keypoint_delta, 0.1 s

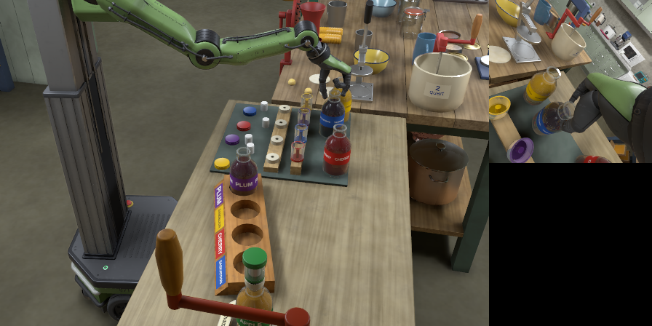R 270 785 1427, 3 99 -10, 97 0 26, 27, tips 15 17 124, 15 76 126, 6 44 74, -10 40 66. Base. Camera 941, 0 59 81, 100 1 0

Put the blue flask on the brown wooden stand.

R500502500506500501494500498t500504500i500493500m500500500r500499500 B500500500
